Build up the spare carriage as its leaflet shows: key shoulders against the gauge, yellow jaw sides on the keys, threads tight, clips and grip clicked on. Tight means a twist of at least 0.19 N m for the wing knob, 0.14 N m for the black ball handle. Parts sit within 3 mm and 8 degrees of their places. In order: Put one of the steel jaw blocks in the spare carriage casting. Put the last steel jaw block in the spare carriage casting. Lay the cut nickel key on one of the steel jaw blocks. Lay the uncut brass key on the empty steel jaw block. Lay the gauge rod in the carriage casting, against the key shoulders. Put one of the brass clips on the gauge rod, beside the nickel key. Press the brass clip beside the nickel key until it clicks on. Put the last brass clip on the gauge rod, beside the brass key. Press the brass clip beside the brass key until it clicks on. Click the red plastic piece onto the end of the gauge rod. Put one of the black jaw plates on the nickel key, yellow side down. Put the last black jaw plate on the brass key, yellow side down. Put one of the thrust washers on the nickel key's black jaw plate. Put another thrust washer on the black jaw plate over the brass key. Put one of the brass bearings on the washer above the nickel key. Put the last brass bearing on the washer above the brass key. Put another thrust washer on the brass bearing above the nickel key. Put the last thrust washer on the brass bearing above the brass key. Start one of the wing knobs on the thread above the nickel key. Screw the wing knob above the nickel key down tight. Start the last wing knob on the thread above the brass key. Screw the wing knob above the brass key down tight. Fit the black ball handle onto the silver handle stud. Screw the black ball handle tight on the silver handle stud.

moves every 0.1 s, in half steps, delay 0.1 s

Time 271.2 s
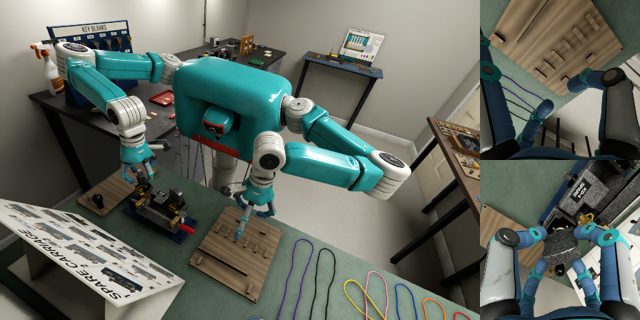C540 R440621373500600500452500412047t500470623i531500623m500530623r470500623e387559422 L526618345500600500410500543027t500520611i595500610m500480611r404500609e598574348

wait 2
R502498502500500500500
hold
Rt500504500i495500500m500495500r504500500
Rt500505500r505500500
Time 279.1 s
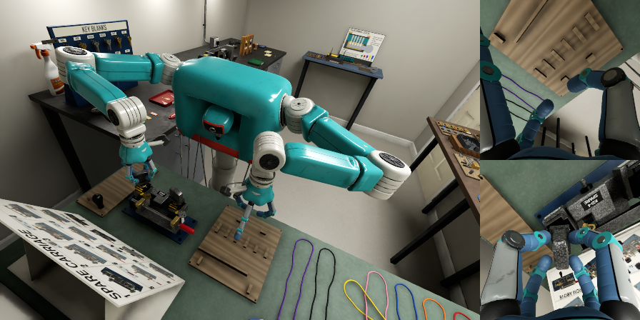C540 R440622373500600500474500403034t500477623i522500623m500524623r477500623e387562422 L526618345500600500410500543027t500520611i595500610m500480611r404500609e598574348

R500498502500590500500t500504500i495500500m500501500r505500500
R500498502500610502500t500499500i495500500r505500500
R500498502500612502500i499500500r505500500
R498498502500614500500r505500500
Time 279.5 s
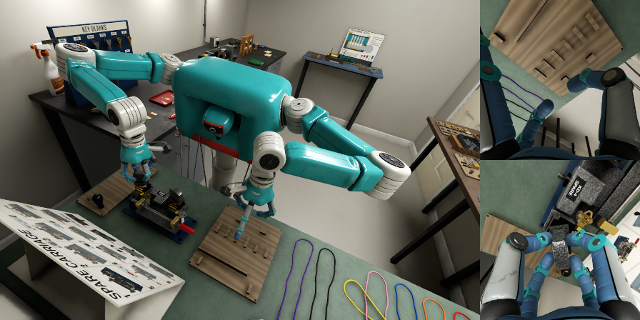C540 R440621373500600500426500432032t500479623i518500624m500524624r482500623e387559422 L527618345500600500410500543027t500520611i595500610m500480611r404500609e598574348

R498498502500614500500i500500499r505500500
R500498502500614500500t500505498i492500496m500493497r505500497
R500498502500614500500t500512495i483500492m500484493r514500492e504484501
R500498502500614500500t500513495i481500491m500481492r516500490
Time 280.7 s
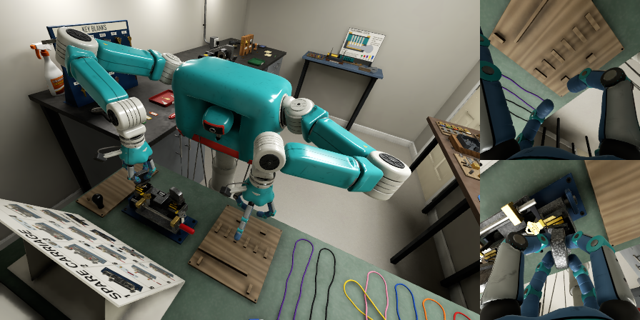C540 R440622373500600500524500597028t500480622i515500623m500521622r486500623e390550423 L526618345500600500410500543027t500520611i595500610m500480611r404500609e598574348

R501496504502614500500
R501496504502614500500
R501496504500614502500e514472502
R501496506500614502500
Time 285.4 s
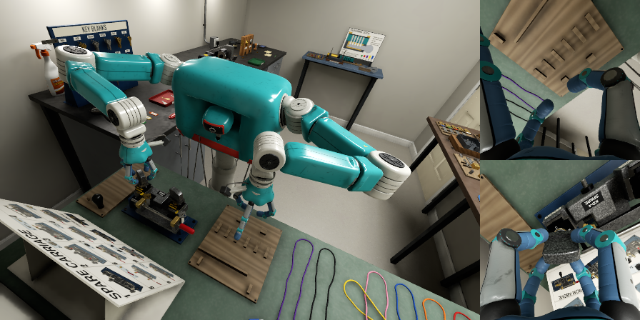C540 R440622373500600500475500403041t500473622i526500623m500527623r473500623e387561422 L526618345500600500410500543027t500520611i595500610m500480611r404500609e598574348

R500498500498510500500t500503500i495500500m500496500r504500500
R500498502500548500500t500503501i499500500m500496500r504500500
R500498502500590500500t500503501i501500500m500496500r499500500
R500498502500610500500t500504500i500500499m500495500r499500500
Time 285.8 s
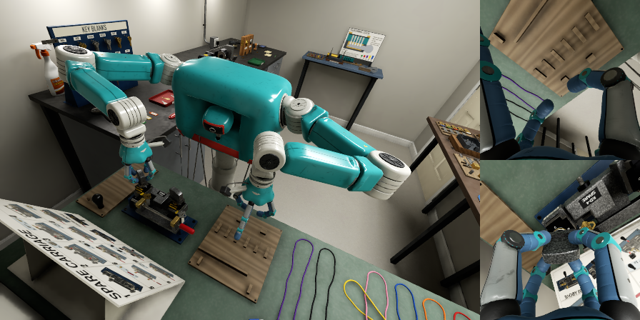C540 R440622373500600500467500405033t500476622i522500624m500523623r476500623e387561422 L526618345500600500410500543027t500520611i595500610m500480611r404500609e598574348

R502498502500614500500t500505500m500495500
R500498502500614500500t500505500i499500500m500495500e506484499
R500498502500614500500t500505500m500495500
R500498502500614500500t500505500i499500500m500495500
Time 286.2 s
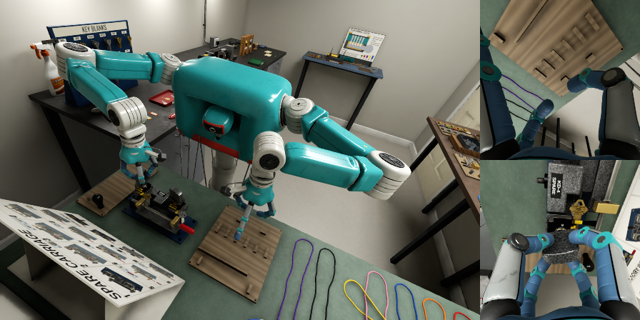C540 R440622373500600500409500458023t500481623i523500623m500518623r475500623e387558422 L526618345500600500410500543027t500520611i595500610m500480611r404500609e598574348

R498498502500614500500m500500499
R498498502500614500500t500511494i482500492m500484491r517500493
R498498502502614500500t500521486i468500481m500469478r532500482e506482501
R498498502502616500500t500528478i460500469m500461466r539500471
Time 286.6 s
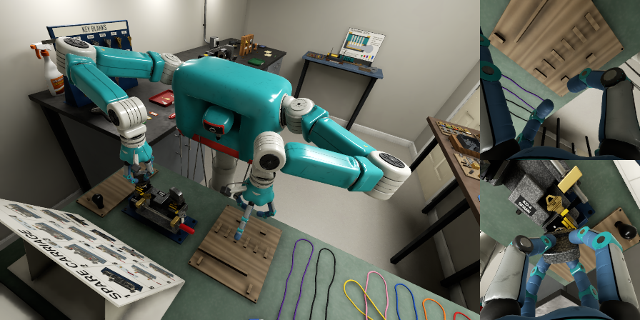C540 R440622373500600500414500551018t500485624i522500623m500516623r476500623e388556422 L527618345500600500410500543027t500520611i595500610m500480611r404500609e598574348

R499496504500616502500i462500471m500463468r535500475
R499496504500614502500r534500475
R499496504500614500500
R499496504500614500500
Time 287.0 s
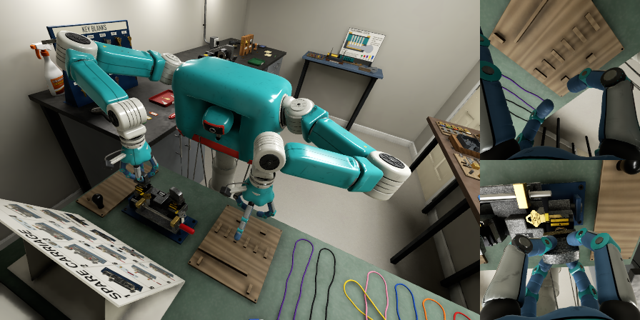C540 R440622373500600500472500596015t500486622i520500622m500514622r480500621e390552422 L526618345500600500410500543027t500520611i595500610m500480611r404500609e598574348

R499496504500614502500
R501496506500614502500e509476503
R501496506500614500500
R501496506500614500500
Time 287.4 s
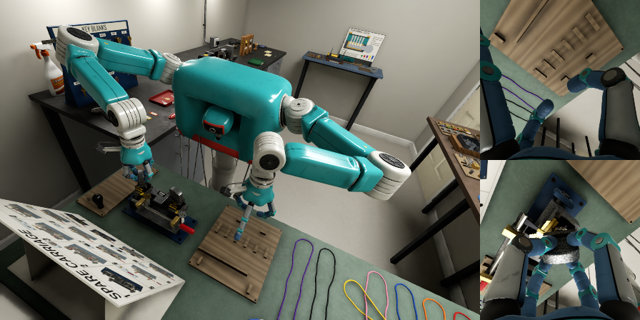C540 R440622373500600500554500584015t500486622i520500622m500514622r480500621e391549423 L526618345500600500410500543027t500520611i595500610m500480611r404500609e598574348

R501496506502610502500
R501496506502586502500
R501496506500558500500
R501496506500530500500
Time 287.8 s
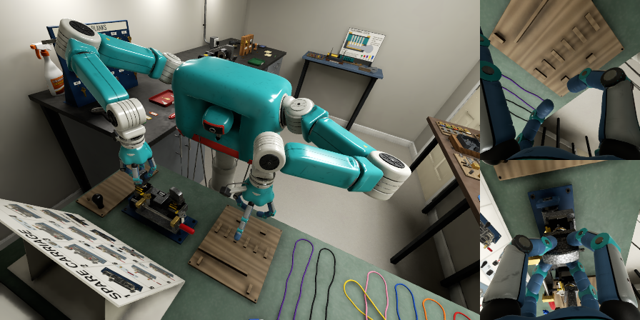C540 R440622373500600500598500518015t500486622i520500622m500514622r480500621e393545423 L526618345500600500410500543027t500520611i595500610m500480611r404500609e598574348

hold
Rt500526480r535500473
hold
Rt500521486i469500480m500470478r529500482
Rt500508496i488500495m500488494r511500495
Rt500499500i501500500m500501500r499500500
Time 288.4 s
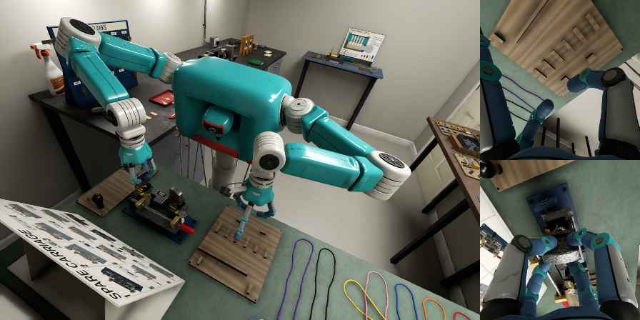C540 R440622373500600499600500502015t500486622i520500622m500514622r480500622e393544423 L526618345500600500410500543027t500520611i595500610m500480611r404500609e598574348

Rt500498500i502500500m500502500r498500500
Rt500497500i503500500m500503500r497500500
Rt500496500i504500500m500504500r497500500
Rt500489500i509500500m500511500r491500501
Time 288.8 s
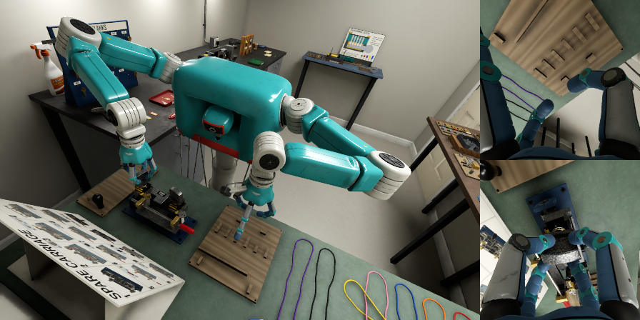C540 R440622373500600500600500500022t500482623i523500623m500517623r477500622e393544423 L526618345500600500410500543027t500520611i595500610m500480611r404500609e598574348

Rt500491500i510500500m500512500r490500501
Ri505500500m500508500r489500501
Ri499500500r497500500
Rr503500500
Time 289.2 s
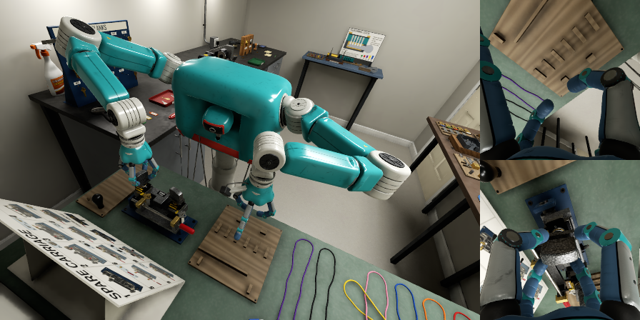C540 R440622373500600500600500499041t500473623i531500623m500528623r467500623e393544423 L526618345500600500410500543027t500520611i595500610m500480611r404500609e598574348

Rr506500500
hold
hold
R502492502
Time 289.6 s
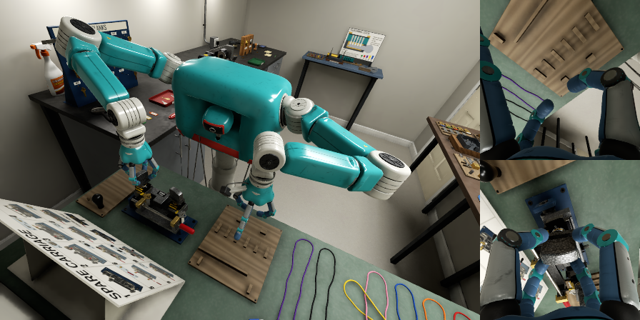C540 R440622373500600500600500499042t500473623i528500623m500528623r471500623e393544423 L526618345500600500410500543027t500520611i595500610m500480611r404500609e598574348

R502472502
R498450500500496500500
R484444498500478500500
R469452497500454500500
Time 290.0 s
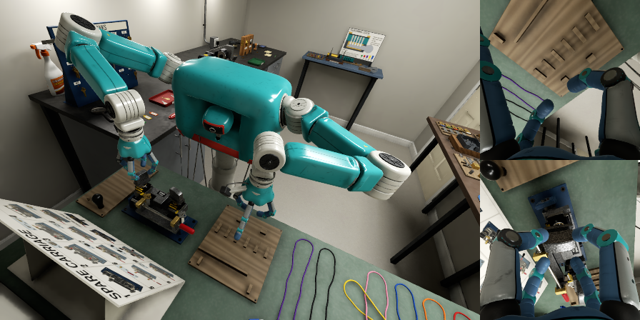C540 R440617373500600500600500501042t500473623i528500623m500528623r472500623e393542424 L526618345500600500410500543027t500520611i595500610m500480611r404500609e598574348

R452480493500426500500e474508518
R440510491500406500500e468526515
R436524490498398500500e466538513
R436528490498396500500e468540513
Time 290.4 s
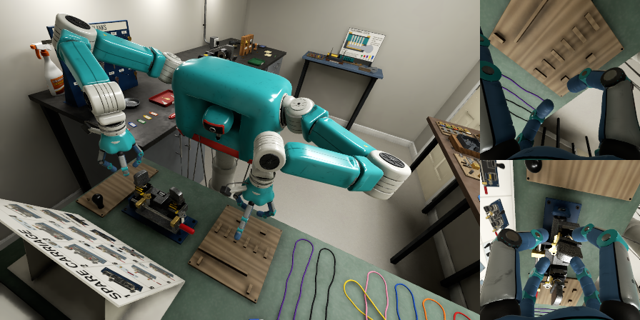C540 R430612372500600500587500549042t500473623i528500623m500528623r472500623e388544428 L526618345500600500410500543027t500520611i595500610m500480611r404500609e598574348

R433528488500396500500
R435526488500396500500
R436526490498398500500
R440528491498404500500
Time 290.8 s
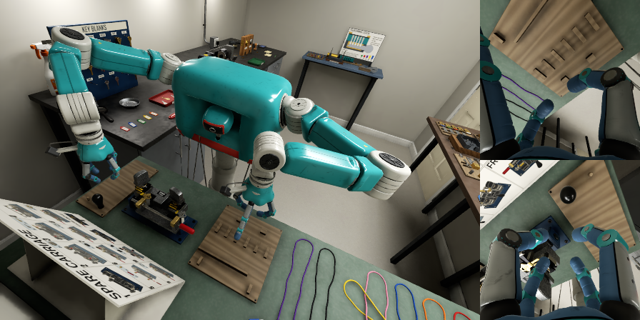C540 R414620368500600500518500598042t500473623i528500623m500528623r472500623e381552431 L526618345500600500410500543027t500520611i595500610m500480611r404500609e598574348

R452534493498424500500
R469540495500446500500
R486540498500472500500
R496534501
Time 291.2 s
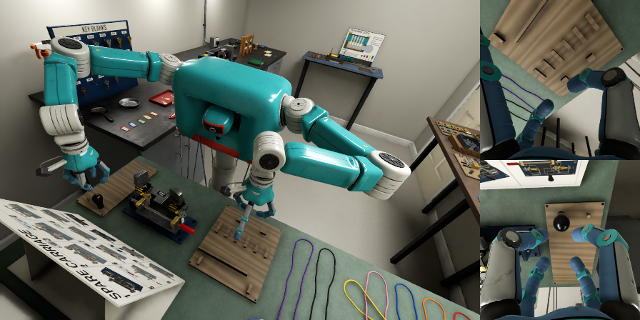C540 R405628367500600501468500595042t500473623i528500623m500528623r472500623e377560433 L526618345500600500410500543027t500520611i595500610m500480611r404500609e598574348

R500518502
R502504502
hold
R500498502
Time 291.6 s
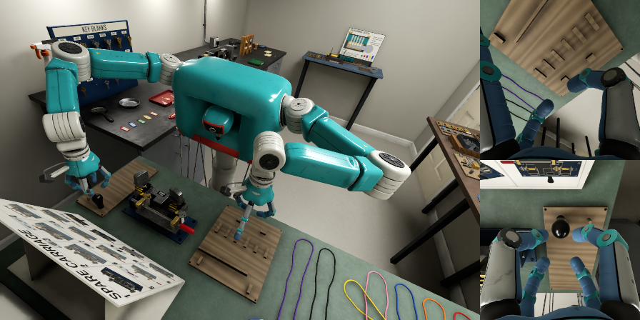C540 R404632367500600500467500594042t500473623i528500623m500528623r472500623e377562432 L526618345500600500410500543027t500520611i595500610m500480611r404500609e598574348

R500500502
R498518502
R498538500
R498548500e503522491
